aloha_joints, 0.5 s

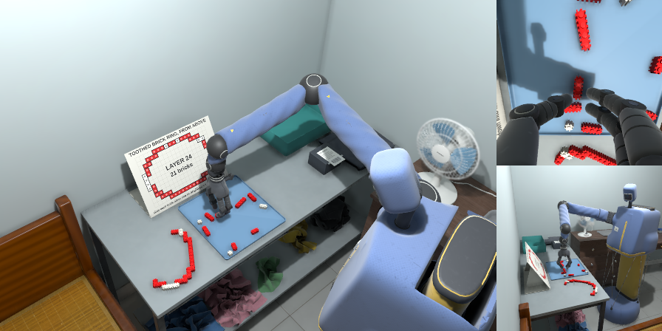R joints 106 23 -114 99 -70 13 -1, 769 -59 836, -3 1 -100, -97 25 3, 23, tips 0 -24 176, 15 22 178, -15 22 178. Torso joints 595. Base. Camera -61 921 2320, 41 -59 -69, -80 -60 3
[1.843, 0.401, -1.989, 1.722, -1.230, 0.230, -0.019, 0.15, 0.000, -0.024, 0.176, 0.015, 0.022, 0.178, -0.015, 0.022, 0.178, 0.595, 0.000, 0.000, 0.000]

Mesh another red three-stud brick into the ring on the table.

[1.865, 0.407, -2.026, 1.728, -1.200, 0.244, 0.010, 0.15, 0.000, -0.024, 0.177, 0.015, 0.021, 0.178, -0.015, 0.022, 0.178, 0.596, 0.000, 0.000, 0.000]
